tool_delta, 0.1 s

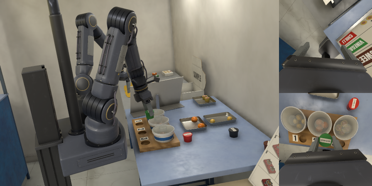R -6 486 1264, 20 98 8, 34 0 -94, 45. L -172 481 1684, 0 100 0, 82 0 -57, 110. Base. Camera 1472, -3 29 96, 99 11 0

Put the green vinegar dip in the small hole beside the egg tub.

R459479520500499500496 L500500500 B500500500
